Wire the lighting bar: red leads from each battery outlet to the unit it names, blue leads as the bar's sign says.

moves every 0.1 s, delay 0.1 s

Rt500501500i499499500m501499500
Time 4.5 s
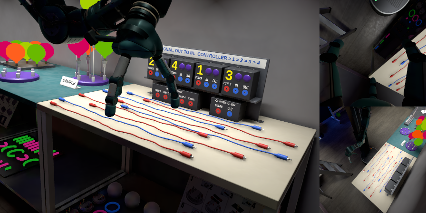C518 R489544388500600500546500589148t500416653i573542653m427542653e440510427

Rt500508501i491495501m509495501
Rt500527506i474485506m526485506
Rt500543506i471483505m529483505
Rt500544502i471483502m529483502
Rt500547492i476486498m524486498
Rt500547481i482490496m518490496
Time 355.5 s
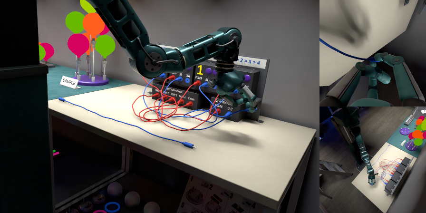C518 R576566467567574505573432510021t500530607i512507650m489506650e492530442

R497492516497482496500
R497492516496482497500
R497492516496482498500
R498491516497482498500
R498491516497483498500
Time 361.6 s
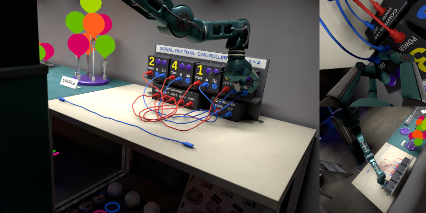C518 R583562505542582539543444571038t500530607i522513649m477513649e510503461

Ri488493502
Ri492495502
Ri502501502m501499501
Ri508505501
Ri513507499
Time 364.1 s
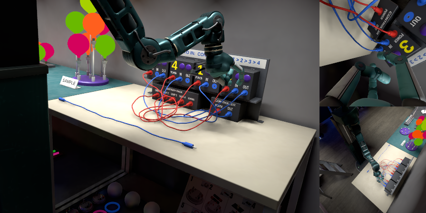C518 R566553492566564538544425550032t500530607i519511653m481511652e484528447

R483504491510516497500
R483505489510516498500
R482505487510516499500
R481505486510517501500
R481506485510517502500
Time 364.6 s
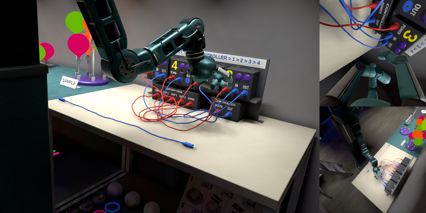C518 R557555486578556527552417521032t500530607i519511653m481511652e471536440

R482508483509516502500
R482508481508516503500
R481508479508517504500
R481509477508517504500
R482510476508517504500
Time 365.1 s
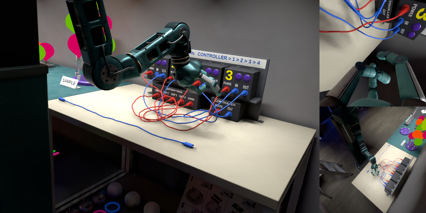C518 R547560475581557511558419490032t500530607i519511653m481511652e461540433

R483510477507517504500
R483509478507517505500
R484509478506517505500
R486509479506517506500
R487509481505517507500
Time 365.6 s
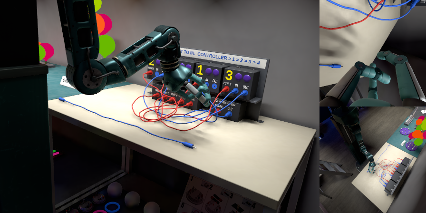C518 R538565463577564494557428462032t500530607i519511653m481511652e452541427

R488510483504517507500
R489511485503517507500
R489515485501516509500
R487525482496510511500
R485531480493505512500
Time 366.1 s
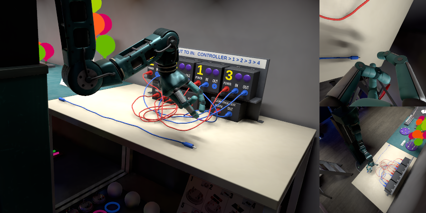C518 R530573454562575476555437445032t500530607i519511653m481511652e451541426

R487531483492501513500
R490526489492499512500
R494518494494499509500
R497511497496499506500
R499505498498500503500
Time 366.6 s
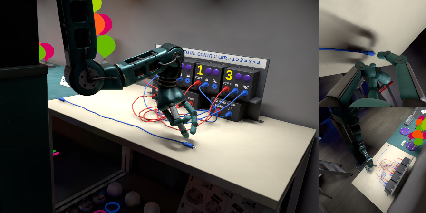C518 R525586448547582467566442451032t500530607i519511653m481511652e453541427

hold
hold
hold
hold
hold
R501508500
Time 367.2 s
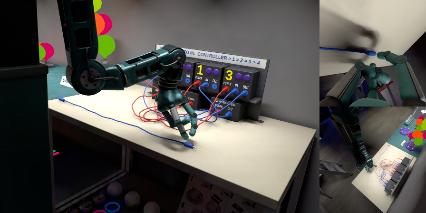C518 R525586447546582466566443452032t500530607i519511653m481511652e453541427

R501516500500501500500
R500517500
R500514500500501500500
R500508500
hold
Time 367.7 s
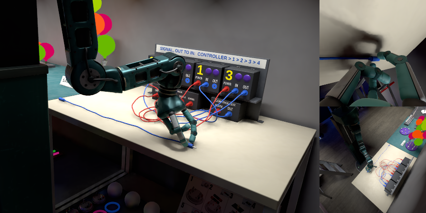C518 R525593447545582465565443451032t500530607i519511653m481511652e453541427

hold
hold
Ri492495500m509495501
Ri477487487m522487488
Ri476486485m523486486
Ri477487483m523486483
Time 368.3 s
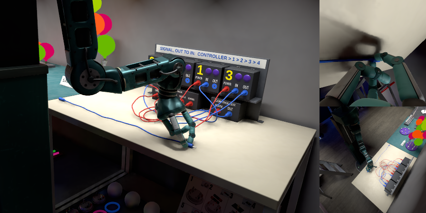C518 R525593447546582465565443451021t500530607i511506650m488507651e453541427

Ri477487483m523487483
hold
hold
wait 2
R500484500502500497500
R500468501504501494500
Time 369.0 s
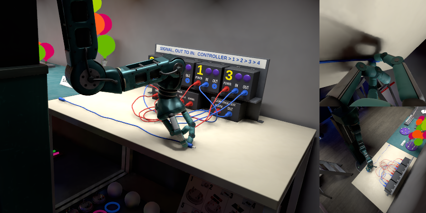C518 R525592447546582465565443451021t500530607i511506650m488507650e452541426

R501461505507501490500
R502463510509500487500
R502472513507494488500
R503481516504487490500
R504487520501483492500
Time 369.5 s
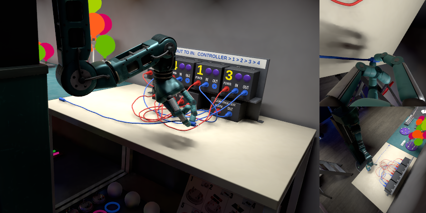C518 R527575452562575478556437446021t500530607i511506650m488507650e447542423

R505488522501482492500
R506489523500483492500
R506491522500483493500
R506491523499483493500
R507490524499483493500
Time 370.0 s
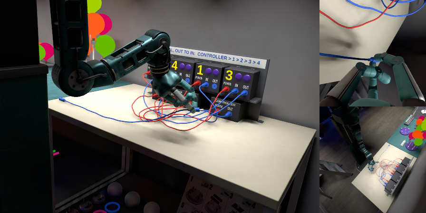C518 R530568464576565500561429465021t500530607i511506650m488507650e446542423

R507490525498482493500
R508490525498482493500
R508491524497483493500
R507491523496483494500
R507492523495483495500
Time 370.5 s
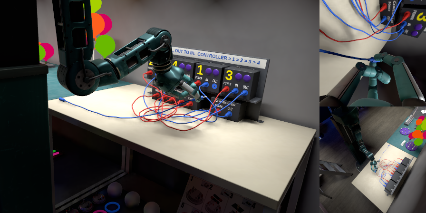C518 R535563478580556523559420489021t500530607i511506650m488507650e451541427

R508493523495483495500
R509493522495483495500
R509494521494483495500
R508494520494483495500
R508494521493483495500
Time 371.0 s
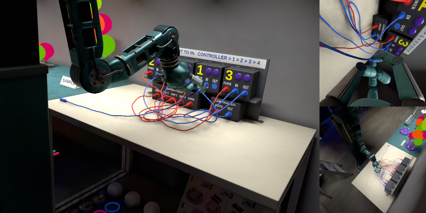C518 R539559490574552542551415515021t500530607i511506650m488507650e458540432

R509494522493483496500
R510495524493483497500
R511496523492483498500
R511497523491483499500
R512499523491485501500
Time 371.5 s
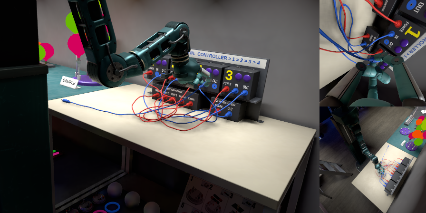C518 R544557503561555556537417541021t500530607i511506650m488507650e469536441

R513502523491487504500
R514507525490492509500
R515511527490497513500
R512509521490500513500
R507506512490500511500
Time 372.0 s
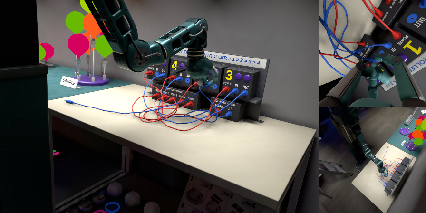C518 R551561516543572554540431560021t500530607i511506650m488507650e486524456

R505504507492500509500
R503503504494501507500
R502501502
R501500501499500501500
hold
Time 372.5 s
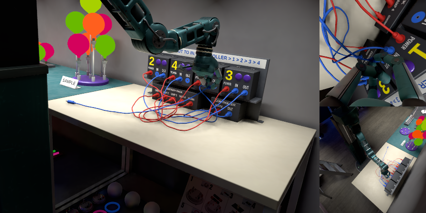C518 R553562519534582546549443566021t500530607i511506650m488507650e492516462

hold
hold
R501500501499500500500
R502499504499501501500
R503499505
R503500505
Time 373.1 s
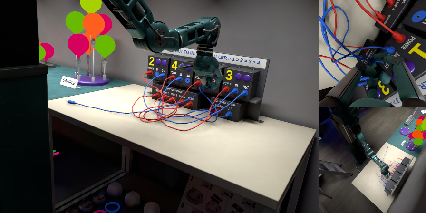C518 R554562520533583545550444567021t500530607i511506650m488507650e494514463

R503500504
R502499503
R502499503
R502500503
hold
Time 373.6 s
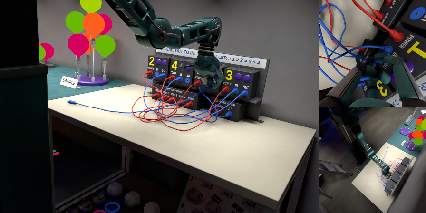C518 R555562521533583545550445567021t500530607i511506650m488507650e495512465

hold
hold
R503500504
R504500506
R505500507
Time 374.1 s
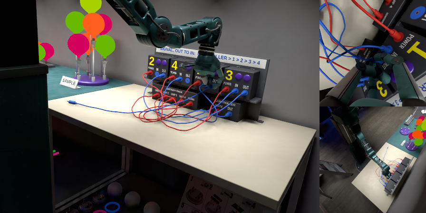C518 R555563521533583544550445567021t500530607i511506650m488507650e495511465

R505500508
R505499508
R506499509
R506499509
R506499509
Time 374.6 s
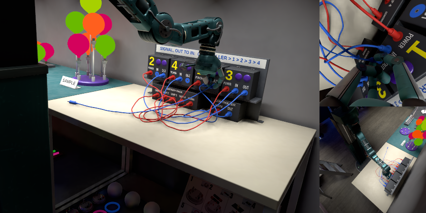C518 R556563522532584544550445567021t500530607i511506650m488507650e497509467

hold
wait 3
R505500507
R503499505
hold
R503500505
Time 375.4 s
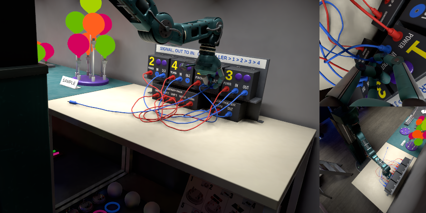C518 R556563522533584544550445567021t500530607i511506650m488507650e496509466

hold
hold
R505499507
R506499509
R507499511
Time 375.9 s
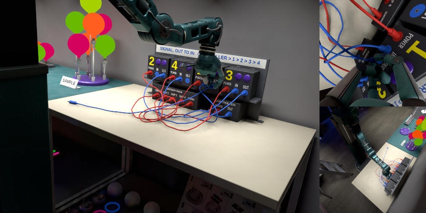C518 R556563522532584544550445567021t500530607i511506650m488507650e497509467

R508499512501500499500
R508500513
R508500512
hold
hold
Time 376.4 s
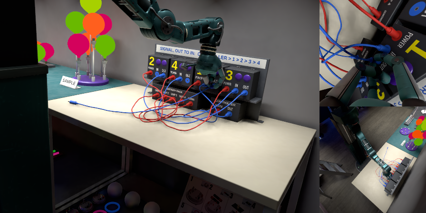C518 R557563524532584543551446567021t500530607i511506650m488507650e498506468

hold
R506499508
R504499506
R502499503
R501499502
